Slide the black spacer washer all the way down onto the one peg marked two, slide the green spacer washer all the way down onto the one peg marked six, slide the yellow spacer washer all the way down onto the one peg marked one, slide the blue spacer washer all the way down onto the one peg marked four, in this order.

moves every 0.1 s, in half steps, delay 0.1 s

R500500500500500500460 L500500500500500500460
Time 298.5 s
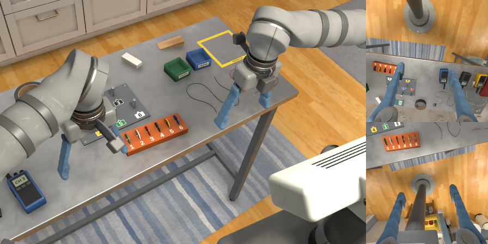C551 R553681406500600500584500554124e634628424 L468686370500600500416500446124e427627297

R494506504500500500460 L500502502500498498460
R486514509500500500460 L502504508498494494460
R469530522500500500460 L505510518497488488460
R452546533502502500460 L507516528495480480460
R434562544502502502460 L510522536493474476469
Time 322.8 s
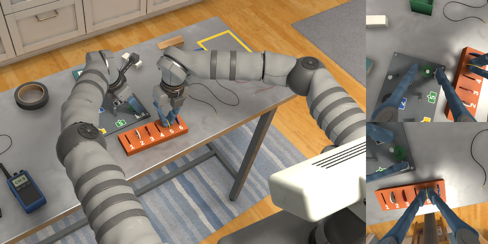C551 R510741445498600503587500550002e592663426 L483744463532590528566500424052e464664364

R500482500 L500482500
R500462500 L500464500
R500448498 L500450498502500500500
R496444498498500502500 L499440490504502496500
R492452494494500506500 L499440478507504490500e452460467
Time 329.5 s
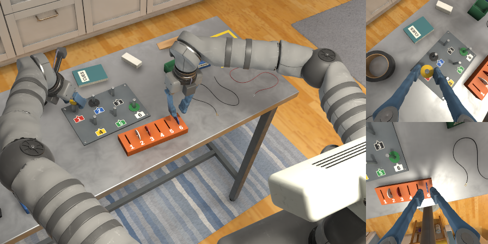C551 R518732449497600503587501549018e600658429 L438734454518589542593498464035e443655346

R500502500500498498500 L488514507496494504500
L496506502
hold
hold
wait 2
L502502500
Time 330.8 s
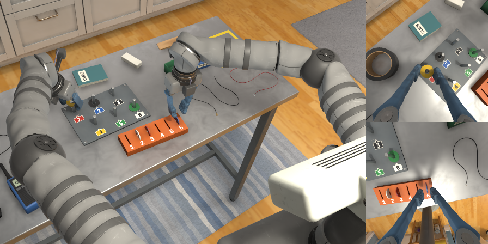C551 R518732449498600503587500550018e600658429 L436737455514590540594500467035e447658351

R500514500 L500520500
R498530498 L500522500
R498540498 L500524502
R498542500 L500524500
R500532500 L500520500
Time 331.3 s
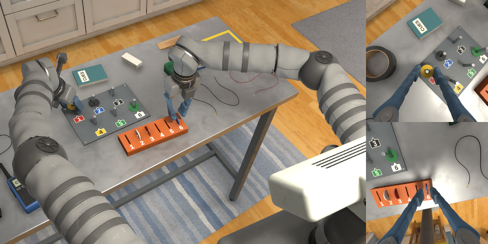C551 R517736449498600503587500550018e599660428 L436741455515590540594500467035e448660351

R502522500500500500482 L500514500500500500517
R500510500
hold
L500500500502500500500
hold
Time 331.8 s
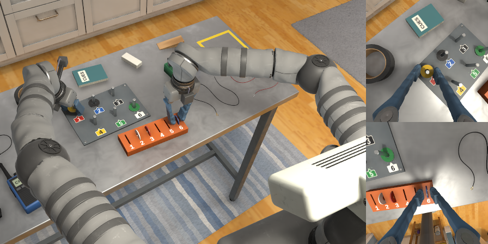C551 R517741449498600503587500550018e599663428 L436744455515590540594500467040e448662352

hold
hold
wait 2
R500492500 L498492500
R500480500 L498482500
R500462500 L500464500
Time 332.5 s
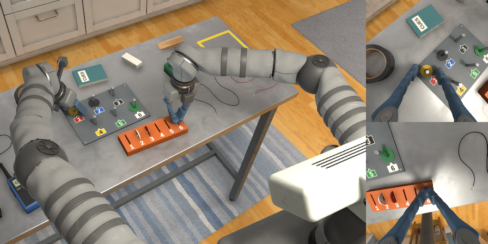C551 R517741449498600503587500550002e599663428 L436744455515590541594500467052e448662351

R500448500 L502448498
R496446496498500504500 L510440493502504498500
R490452493494500506500 L521442487506508494500
R475464483489500515500e512506503 L537454476511516487500
R461474474483502523500 L550462465517522483500
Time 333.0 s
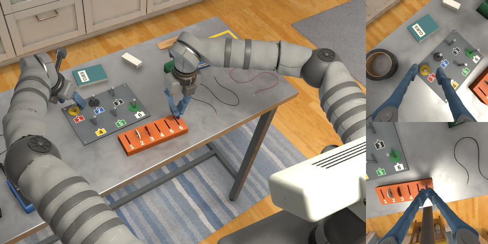C551 R517731448497600502587502550002e600657429 L437734455516589542594499465052e445656348

R450482467480502531500 L562470457521528479500
R444480463478502535500 L568470454525530477500
R442480459476500537500 L570472454525532477500
R440478459474500537500 L570472452525532477500
R440478457474500537500 L570472452525532477500
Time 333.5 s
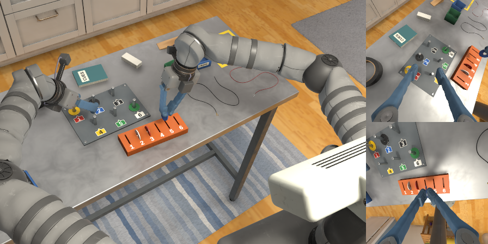C551 R506726441476596488584527547002e604664429 L450727446537579550585494448052e434656333

R442478459474502537500 L568472452525530475500
R442478459474502537500 L570472452525532475500
R442478461474502537500 L570472452525532475500
R444478463476500537500 L570472452525532477500e486538463
R448480465478500535500 L567474450525530477500e490536466
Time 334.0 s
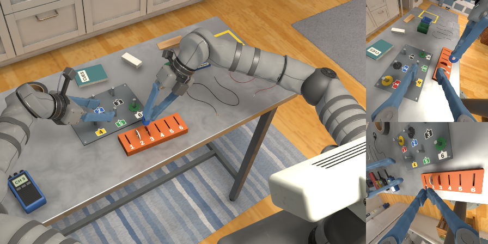C551 R493721432451582471573557538002e606675428 L465721436560561551569492428052e427664320

R461484474483500527500 L566474452523530477500
R475490483489502519500 L560476455521528477500
R487494491 L546480465517522483500
R496498496496500504500 L533486474513516487500
L519492487
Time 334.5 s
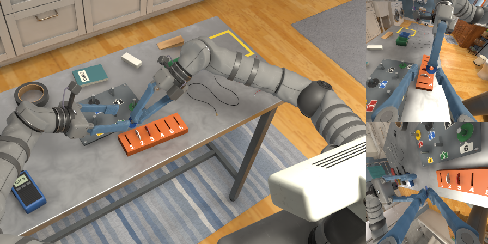C551 R486718427437569463561573531002e606684427 L477716427577544546553495415052e426671314

hold
R500500500500500500500
hold
hold
L508510504
L517520509
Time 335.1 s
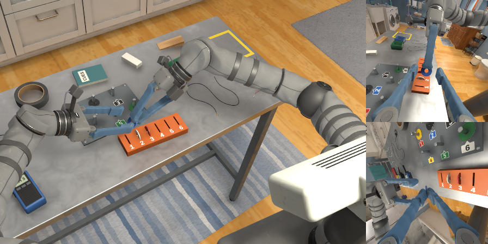C551 R485718427437567462560574530002e606684426 L480714424581538544548497413052e426673314

L523528511500502498500
L523528513
L519524509
L514516507500500500460
L506508504500498502460
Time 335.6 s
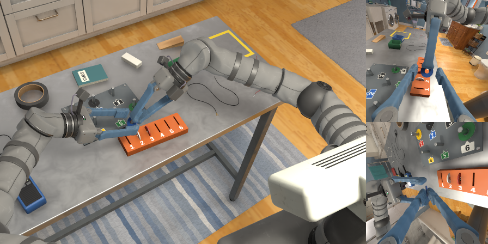C551 R485718427437568462560574530002e606684426 L484719426582537543547496412052e428676317

L502504500500498502460
L500500500500500502460
L500500500500500500490
R500500500 L500500500500500500490
L500500500500500500490
hold
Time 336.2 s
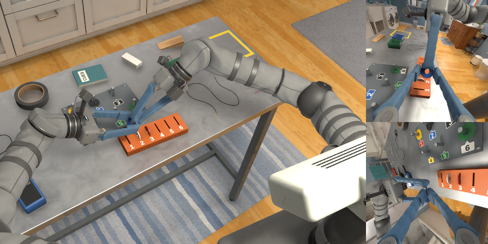C551 R485718427437568462560574530002e606684426 L485720427582538543548497412035e428676317

hold
hold
hold
R500500500500500500512
hold
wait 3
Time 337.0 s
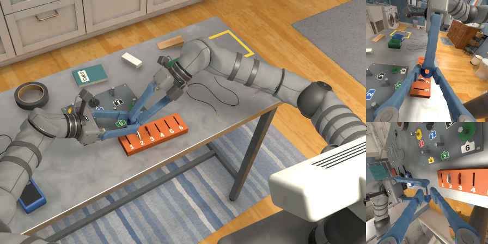C551 R485718427437568462560574530018e606684426 L485720427582538543548497412035e428676317

hold
R502498500
R506494504
R515484509 L498500500
R525472515 L496502502498500502500
R535460520 L486506507494498508500
R543448526 L473512515489496517500
R543450526 L457518524485494527500
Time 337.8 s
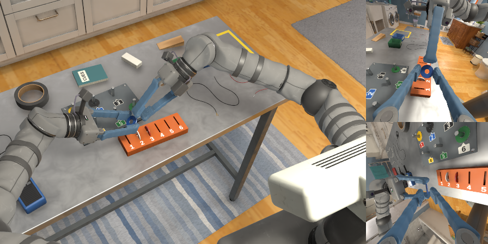C551 R489714429436567462560574530018e609682428 L484721427581540543548496412035e428676318

R537460522 L448522531482492533500
R527476517 L440524535478492537500
L436524537476492539500
L434524538476492539500e527438561
L436524535476490539500
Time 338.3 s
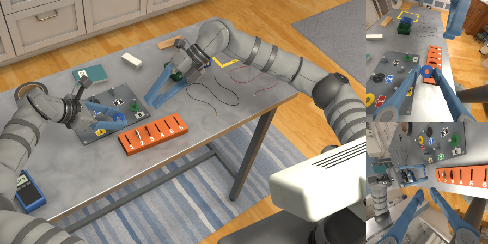C551 R496706433436567462560574530018e615678429 L473725433568562540553496415035e430666326

L434524536478490539500
L434528536478490539500
L440530533478492537500
L447534529482492533500
L461532520485494525500
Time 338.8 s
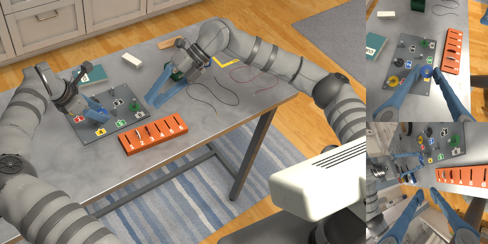C551 R496706433437568462560574530018e615678429 L459731441545584531559498420035e438657340

L477524513493496516500
L490514507
hold
hold
L500502500
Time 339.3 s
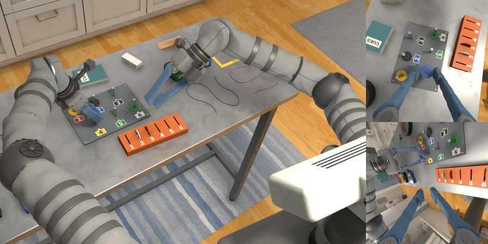C551 R496706433437568462560574530018e615678429 L454736444533590526562500421035e443656347

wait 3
L500502498
L500504498
L500506498
L500506500
L500508500
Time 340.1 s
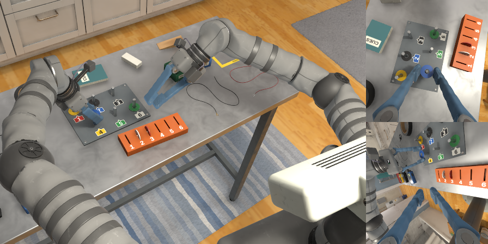C551 R496706433437568462560574530018e615678429 L454736444533590526562500421035e443657346

L500512500
L500516500
L500520500
L500524500
L500526500
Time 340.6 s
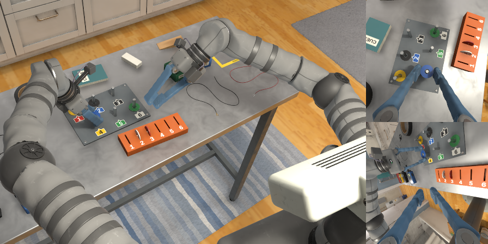C551 R496706433437568462560574530018e615678429 L454739444534590526562500421035e444658347

L500526500
L500520500
L500514500500500500517
L500506500
hold
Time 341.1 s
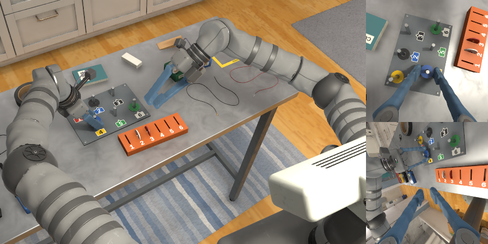C551 R496706433437568462560574530018e615678429 L454744444534590526562500421035e444661347

hold
hold
hold
hold
hold
L500492500
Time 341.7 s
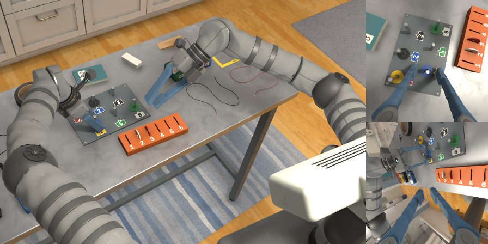C551 R496706433437568462560574530018e615678429 L454744444534590526562500421052e444661347

L500480500
L500458500
L502440498
L505424486
L510416471
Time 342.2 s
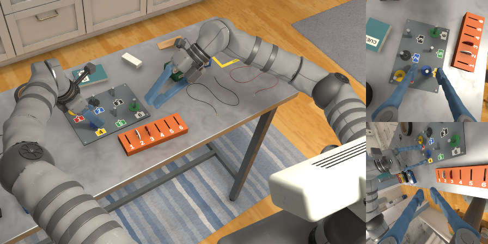C551 R496706434437567462560574530018e615678429 L454737444533590527562500421052e443658346

L516412453
L521414445e467432440
L521430449e473444447
L516450461e484460461
L509474477
